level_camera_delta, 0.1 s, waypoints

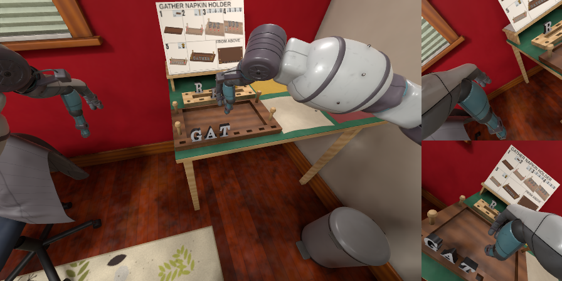R 52 335 477, -2 100 7, -33 -7 94, 28, tips 21 34 153, 30 83 155, 6 82 155. L -397 324 394, 0 100 0, 23 0 -97, 119, tips 22 14 152, 30 -130 154, 6 -130 154. Base. Camera 459, 0 75 67, 100 0 0

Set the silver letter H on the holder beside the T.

R501499522501500500499t500500500i500500500m500500500 L500500500 B500500500
